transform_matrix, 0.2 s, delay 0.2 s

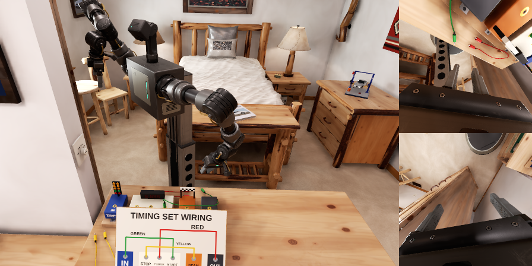R 331 -93 1381, 6 -28 -96, 13 95 -27, 110. L 30 471 992, 18 -50 -85, 94 -17 29, 30. Base. Camera 658 1229 1796, -53 -68 -51, -80 60 2
right matrix: -0.990 0.132 0.055 0.331 0.111 0.953 -0.283 -0.093 -0.090 -0.274 -0.958 1.381; gripper: 0.110
left matrix: 0.287 0.942 0.176 0.030 0.849 -0.166 -0.501 0.471 -0.443 0.293 -0.847 0.992; gripper: 0.030
base: 0.000 0.000 0.000

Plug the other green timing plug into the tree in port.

right matrix: -0.990 0.132 0.055 0.332 0.111 0.953 -0.283 -0.093 -0.090 -0.274 -0.958 1.381
left matrix: -0.157 0.983 0.093 0.016 0.883 0.181 -0.432 0.459 -0.442 0.014 -0.897 0.902
